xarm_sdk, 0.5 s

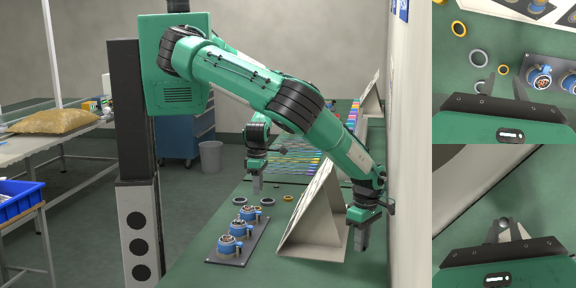R 549 -331 51, -4 3 -100, -71 -71 0, 23. L 290 46 85, 0 0 -100, -32 -95 1, 40. Base. Camera 195 -1530 684, -3 96 -26, 100 2 -5
right.set_servo_cartesian([548.7, -330.9, 51.4, 179.8, 2.7, -45.0])
right.set_gripper_position(174)
left.set_servo_cartesian([289.9, 46.3, 85.0, 179.7, 0.2, -18.7])
left.set_gripper_position(306)
base.move(0.0, 0.0, 0.0)

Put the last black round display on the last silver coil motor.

right.set_servo_cartesian([481.6, -397.7, 40.2, 179.6, 4.1, -27.2])
right.set_gripper_position(3)
left.set_servo_cartesian([332.4, 158.6, 66.0, 179.7, 0.2, -19.2])
base.move(0.1, -0.1, 0.0)
